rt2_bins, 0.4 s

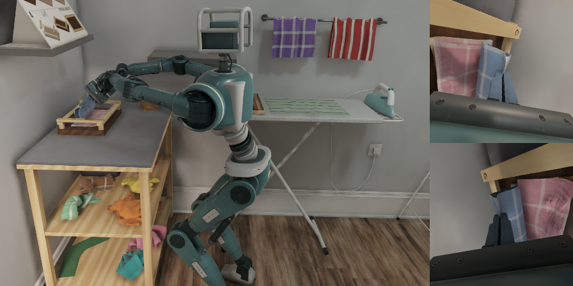R 772 -151 121, 72 23 -66, -63 -19 -75, 2. L 725 7 120, 72 23 -66, 62 20 75, 2. Base. Camera -397 1448 660, 27 -88 -39, -95 -31 3

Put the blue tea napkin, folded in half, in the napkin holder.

0 115 124 117 125 138 128 255 115 124 117 125 138 128 255 128 128 128
